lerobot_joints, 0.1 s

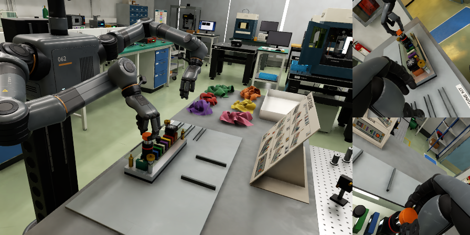R joints 56 50 -60 132 38 -104 94, 499 -64 157, 0 -1 -100, 97 -23 0, 25, tips 17 26 123, 25 67 125, 6 68 124, -14 43 56. L joints 79 106 -78 115 139 -64 -64, 466 319 189, 0 0 -100, -18 98 0, 38, tips 17 -19 123, 26 -74 124, 6 -74 125, -13 -40 67. Torso joints 654. Base. Camera 888 -691 545, -38 83 -40, 89 44 7
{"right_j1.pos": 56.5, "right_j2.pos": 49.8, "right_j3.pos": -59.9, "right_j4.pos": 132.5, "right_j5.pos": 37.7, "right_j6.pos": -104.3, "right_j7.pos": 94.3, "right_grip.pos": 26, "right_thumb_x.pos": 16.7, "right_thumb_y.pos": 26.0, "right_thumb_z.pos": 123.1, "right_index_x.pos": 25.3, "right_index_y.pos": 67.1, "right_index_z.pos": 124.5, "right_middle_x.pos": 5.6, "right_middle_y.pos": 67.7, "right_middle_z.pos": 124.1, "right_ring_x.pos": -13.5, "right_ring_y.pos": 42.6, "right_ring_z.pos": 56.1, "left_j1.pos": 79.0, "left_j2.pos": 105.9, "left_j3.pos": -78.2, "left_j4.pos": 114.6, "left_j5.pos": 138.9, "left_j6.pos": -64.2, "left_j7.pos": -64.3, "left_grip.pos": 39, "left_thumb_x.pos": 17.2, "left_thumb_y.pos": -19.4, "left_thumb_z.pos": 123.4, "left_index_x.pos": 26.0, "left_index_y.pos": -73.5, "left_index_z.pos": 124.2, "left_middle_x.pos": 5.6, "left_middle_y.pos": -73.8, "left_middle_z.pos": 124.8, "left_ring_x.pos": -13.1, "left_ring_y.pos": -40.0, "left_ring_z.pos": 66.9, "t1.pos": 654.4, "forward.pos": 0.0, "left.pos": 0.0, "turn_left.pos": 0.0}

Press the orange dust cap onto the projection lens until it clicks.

{"right_j1.pos": 56.7, "right_j2.pos": 49.3, "right_j3.pos": -60.5, "right_j4.pos": 132.0, "right_j5.pos": 37.4, "right_j6.pos": -104.5, "right_j7.pos": 94.2, "right_grip.pos": 11, "right_thumb_x.pos": 21.1, "right_thumb_y.pos": 56.5, "right_thumb_z.pos": 111.2, "right_index_x.pos": 24.3, "right_index_y.pos": 50.9, "right_index_z.pos": 119.4, "right_middle_x.pos": 5.6, "right_middle_y.pos": 53.7, "right_middle_z.pos": 118.2, "right_ring_x.pos": -13.4, "right_ring_y.pos": 42.6, "right_ring_z.pos": 56.0, "left_j1.pos": 79.0, "left_j2.pos": 106.0, "left_j3.pos": -78.2, "left_j4.pos": 114.6, "left_j5.pos": 138.9, "left_j6.pos": -64.2, "left_j7.pos": -64.3, "left_grip.pos": 39, "left_thumb_x.pos": 17.2, "left_thumb_y.pos": -19.3, "left_thumb_z.pos": 123.4, "left_index_x.pos": 26.5, "left_index_y.pos": -73.6, "left_index_z.pos": 124.2, "left_middle_x.pos": 5.6, "left_middle_y.pos": -73.9, "left_middle_z.pos": 124.8, "left_ring_x.pos": -13.3, "left_ring_y.pos": -39.9, "left_ring_z.pos": 67.0, "t1.pos": 654.4, "forward.pos": 0.0, "left.pos": 0.0, "turn_left.pos": 0.0}
